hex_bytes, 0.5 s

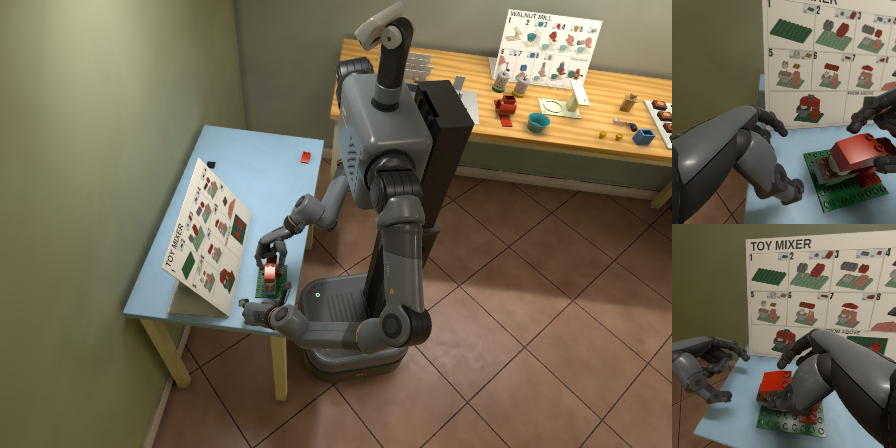R -113 1216 776, -3 80 -61, -98 10 18, 21, tips 18 20 123, 26 72 125, 6 44 65, -14 43 57. L -137 1262 670, 4 76 64, 99 -12 8, 45, tips 17 -4 122, 27 -88 123, 6 -44 75, -13 -40 67. Base. Camera 1328, 6 79 62, 100 -7 0

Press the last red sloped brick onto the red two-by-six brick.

9A197A52298576B5ABB347F38078007F68088008008078548047F485280080080080080080086E800800800800800800800800800800800800800800800
